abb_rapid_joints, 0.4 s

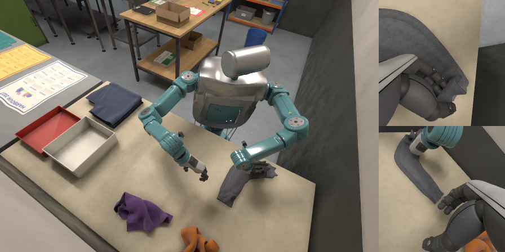R joints 92 36 -51 84 92 -86 -28, 601 -158 931, 0 0 -100, 32 95 0, 60, tips 15 9 125, 21 84 126, 4 84 125. L joints 118 9 -117 82 98 -109 -11, 493 199 862, -20 96 -17, -3 17 99, 26, tips 15 -26 124, 21 -67 126, 4 -68 125. Torso joints 155. Base. Camera 928 -207 1684, -62 0 -79, -9 99 7
T_ROB_R: MoveAbsJ [91.5,36.1,-51.1,83.8,92.0,-85.6,-27.8], vmax, fine, tool0;
T_ROB_R: g_MoveTo 59.6;
T_ROB_R: Set_thumb [14.7,9.2,124.7];
T_ROB_R: Set_index [21.5,83.7,125.8];
T_ROB_R: Set_middle [3.7,83.9,125.3];
T_ROB_L: MoveAbsJ [117.9,8.7,-117.4,81.9,98.5,-109.4,-10.8], vmax, fine, tool0;
T_ROB_L: g_MoveTo 26.3;
T_ROB_L: Set_thumb [14.6,-26.3,124.2];
T_ROB_L: Set_index [21.0,-67.4,125.5];
T_ROB_L: Set_middle [3.8,-67.7,125.5];
Set_torso [155.2];
Set_base [0.0,0.0,0.0];

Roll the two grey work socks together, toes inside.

T_ROB_R: g_MoveTo 60.1;
T_ROB_R: Set_thumb [14.7,9.5,124.7];
T_ROB_R: Set_index [21.4,83.2,125.8];
T_ROB_R: Set_middle [3.8,83.4,125.3];
T_ROB_L: MoveAbsJ [118.6,8.3,-114.0,80.3,99.7,-108.3,-11.1], vmax, fine, tool0;
T_ROB_L: g_MoveTo 38.0;
T_ROB_L: Set_thumb [15.2,-18.3,124.2];
T_ROB_L: Set_index [21.0,-75.0,125.5];
T_ROB_L: Set_middle [3.8,-75.4,125.5];
Set_base [0.0,-0.2,0.0];
